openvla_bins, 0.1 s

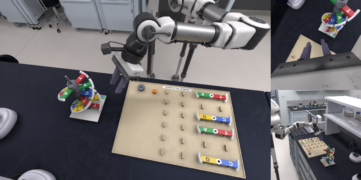R -70 -16 517, -44 69 57, -50 -72 48, 34. Base. Camera 668, -6 -53 -84

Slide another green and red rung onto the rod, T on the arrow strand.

146 135 130 130 135 133 79 128 128 128
